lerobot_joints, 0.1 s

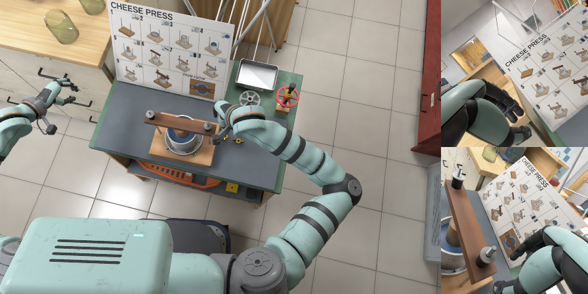R joints 55 56 -36 122 90 -93 74, 464 -123 228, -10 14 -98, 91 41 -3, 22, tips 13 15 105, 13 63 106, 5 36 62. L joints 18 71 -12 110 72 -39 34, 537 332 204, 37 -28 -89, -89 17 -42, 15, tips 13 -25 104, 18 -53 105, 4 -53 105. Torso joints 259. Base. Camera 132 -151 1069, 29 2 -96, 6 -100 0
{"right_j1.pos": 54.8, "right_j2.pos": 55.8, "right_j3.pos": -36.5, "right_j4.pos": 121.7, "right_j5.pos": 89.9, "right_j6.pos": -92.7, "right_j7.pos": 73.5, "right_grip.pos": 27, "right_thumb_x.pos": 12.8, "right_thumb_y.pos": 14.8, "right_thumb_z.pos": 104.6, "right_index_x.pos": 12.8, "right_index_y.pos": 62.7, "right_index_z.pos": 105.6, "right_middle_x.pos": 5.3, "right_middle_y.pos": 36.4, "right_middle_z.pos": 62.4, "left_j1.pos": 17.9, "left_j2.pos": 70.9, "left_j3.pos": -12.0, "left_j4.pos": 109.8, "left_j5.pos": 71.6, "left_j6.pos": -38.8, "left_j7.pos": 33.8, "left_grip.pos": 19, "left_thumb_x.pos": 12.9, "left_thumb_y.pos": -25.3, "left_thumb_z.pos": 104.1, "left_index_x.pos": 17.7, "left_index_y.pos": -53.1, "left_index_z.pos": 105.1, "left_middle_x.pos": 3.6, "left_middle_y.pos": -53.2, "left_middle_z.pos": 105.3, "t1.pos": 258.9, "forward.pos": 0.0, "left.pos": 0.0, "turn_left.pos": 0.0}

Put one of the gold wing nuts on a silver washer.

{"right_j1.pos": 49.4, "right_j2.pos": 58.5, "right_j3.pos": -37.7, "right_j4.pos": 123.4, "right_j5.pos": 80.9, "right_j6.pos": -92.8, "right_j7.pos": 79.7, "right_grip.pos": 24, "right_thumb_x.pos": 12.8, "right_thumb_y.pos": 16.8, "right_thumb_z.pos": 104.6, "right_index_x.pos": 12.8, "right_index_y.pos": 59.7, "right_index_z.pos": 105.6, "right_middle_x.pos": 5.3, "right_middle_y.pos": 36.5, "right_middle_z.pos": 62.3, "left_j1.pos": 18.0, "left_j2.pos": 70.9, "left_j3.pos": -12.0, "left_j4.pos": 109.7, "left_j5.pos": 71.6, "left_j6.pos": -38.8, "left_j7.pos": 33.8, "left_grip.pos": 19, "left_thumb_x.pos": 12.9, "left_thumb_y.pos": -25.2, "left_thumb_z.pos": 104.1, "left_index_x.pos": 17.7, "left_index_y.pos": -53.2, "left_index_z.pos": 105.1, "left_middle_x.pos": 3.6, "left_middle_y.pos": -53.3, "left_middle_z.pos": 105.3, "t1.pos": 258.9, "forward.pos": 0.1, "left.pos": 0.1, "turn_left.pos": 0.0}
